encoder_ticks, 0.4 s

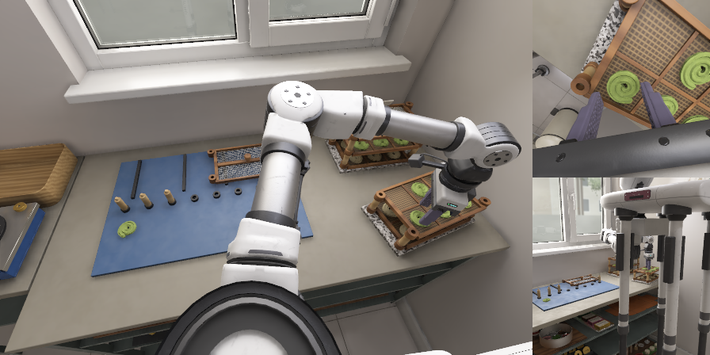R joints 14 100 97 98 81 82 14, 486 -466 886, 0 0 -100, 83 -56 0, 49. Torso joints 615. Base. Head -10 50. Camera 245 -14 1401, 63 -11 -77, -18 -98 0
2202,3187,3150,3159,2965,2978,2208,49,615,0,0,2048,1933,2621

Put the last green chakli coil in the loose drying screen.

2066,3218,3111,3293,2945,2987,2247,57,615,0,0,2048,1934,2621
